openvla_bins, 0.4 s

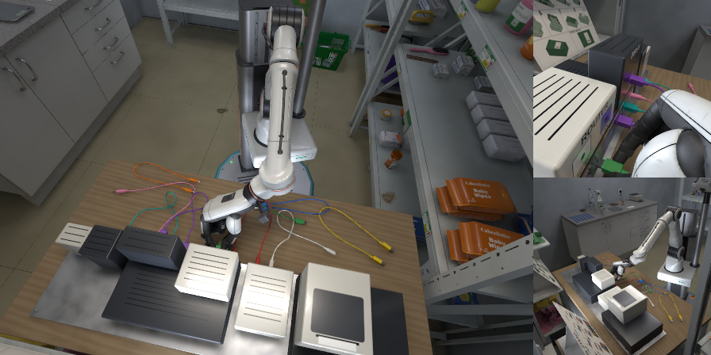R -143 203 776, -15 86 48, -98 -17 1, 2, tips 22 49 176, 23 82 179, 9 64 89, -15 61 80, -31 59 72. Base. Camera 810, 5 -57 -82

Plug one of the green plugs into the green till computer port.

127 131 126 128 130 127 1 128 128 128 128 128 128 128 128 128 128 128 128 128 128 128 128 128 128
